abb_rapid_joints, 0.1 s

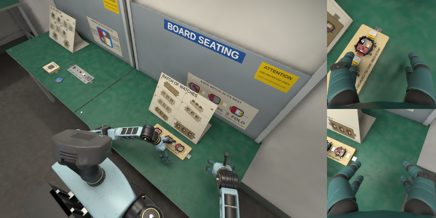R joints 73 92 -70 122 -91 58 -83, 483 -326 985, 51 25 -82, 43 -90 -1, 87, tips 19 -52 131, 19 52 131, -19 52 131, -19 -52 131. L joints 32 17 -51 115 -142 82 -88, 424 -63 871, 27 -51 -82, -88 -47 0, 112, tips 19 66 131, 19 -66 131, -19 -66 131, -19 66 131. Torso joints 660. Base. Camera 63 -309 1891, 46 38 -81, 64 -77 0
T_ROB_R: MoveAbsJ [73.3,91.5,-70.1,122.2,-91.4,57.7,-83.4], vmax, fine, tool0;
T_ROB_R: g_MoveTo 87.4;
T_ROB_R: Set_thumb [18.6,-51.9,131.3];
T_ROB_R: Set_index [18.6,51.7,131.2];
T_ROB_R: Set_middle [-18.6,52.1,131.0];
T_ROB_R: Set_ring [-18.6,-51.7,130.9];
T_ROB_L: MoveAbsJ [31.8,17.1,-51.3,114.8,-141.6,82.5,-87.5], vmax, fine, tool0;
T_ROB_L: g_MoveTo 111.7;
T_ROB_L: Set_thumb [18.6,66.1,131.2];
T_ROB_L: Set_index [18.6,-66.2,130.8];
T_ROB_L: Set_middle [-18.6,-66.0,131.3];
T_ROB_L: Set_ring [-18.6,65.7,131.0];
Set_torso [660.5];
Set_base [0.0,0.0,0.0];

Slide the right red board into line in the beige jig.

T_ROB_R: g_MoveTo 87.3;
T_ROB_R: Set_thumb [18.6,-51.6,131.2];
T_ROB_R: Set_index [18.6,52.0,131.1];
T_ROB_R: Set_middle [-18.6,51.7,131.0];
T_ROB_R: Set_ring [-18.6,-51.0,131.1];
T_ROB_L: MoveAbsJ [31.7,17.7,-50.9,114.9,-141.1,82.2,-88.0], vmax, fine, tool0;
T_ROB_L: Set_thumb [18.6,65.5,131.3];
T_ROB_L: Set_index [18.6,-66.4,130.7];
T_ROB_L: Set_middle [-18.6,-66.7,131.8];
T_ROB_L: Set_ring [-18.6,65.9,131.0];
Set_base [0.0,-0.2,0.0];
